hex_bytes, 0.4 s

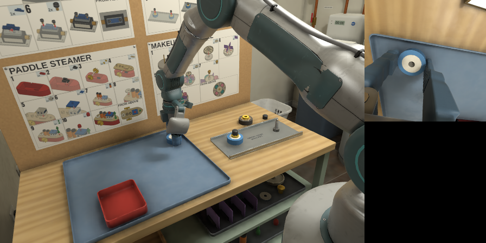R -66 511 835, -1 100 0, 34 1 -94, 57. Camera 528, -4 46 89, 100 8 0

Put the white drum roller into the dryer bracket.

8028057D68008008007E0
